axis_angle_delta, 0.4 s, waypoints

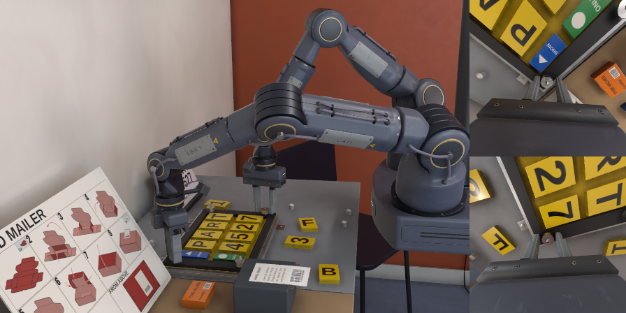R 469 -55 843, 0 0 -100, 98 -22 0, 32. L 629 255 841, 0 0 -100, -62 78 0, 32. Base. Camera 203 1341 1413, 23 -93 -28, -97 -23 -4

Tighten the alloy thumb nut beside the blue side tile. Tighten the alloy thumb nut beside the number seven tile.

right position: -0.1 -0.1 -0.1; rotation: 0.00 0.00 1.00 50.2
left position: 0.0 -0.2 0.1; rotation: 0.01 0.00 1.00 49.9
base: 0.0 0.0 0.0
